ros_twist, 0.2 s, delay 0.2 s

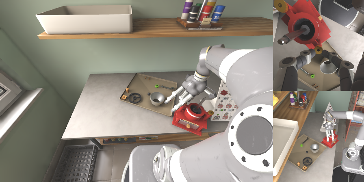R 370 -162 1030, 0 0 -100, -37 93 0, 17, tips 0 -21 176, 30 125 157, 0 19 178, -30 124 157. Base. Camera 20 153 1504, 68 -3 -73, -4 -100 0

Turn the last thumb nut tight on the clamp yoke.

twist: {linear: {x: 0.001, y: -0.003, z: -0.006}, angular: {x: 0.00, y: 0.00, z: -0.56}}
gripper: {position: 0.007}
thumb: {thumb_x: 0.000, thumb_y: 0.008, thumb_z: 0.000}
index: {index_x: 0.000, index_y: 0.000, index_z: 0.000}
middle: {middle_x: 0.000, middle_y: -0.007, middle_z: 0.000}
ring: {ring_x: 0.000, ring_y: 0.000, ring_z: 0.000}
cmd_vel: {linear: {x: 0.000, y: 0.000}, angular: {z: 0.00}}
